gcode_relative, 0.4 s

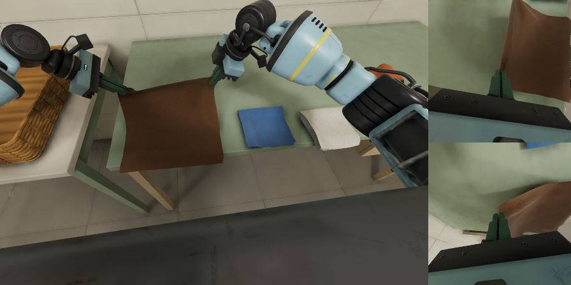R 648 -73 913, 24 42 -88, -97 0 -26, 2. L 643 210 911, 19 -59 -78, -97 -1 -23, 2. Base. Head -8 58. Camera 187 -10 1282, 52 -7 -85, -14 -99 0

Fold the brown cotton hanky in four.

T1 G91 G1 X1.9 Y0.3 Z-10.1 A0.2 B-2.1 C0.1 S0.0
T2 G91 G1 X1.8 Y-0.1 Z-10.0 A0.2 B-2.3 C-0.1 S0.0
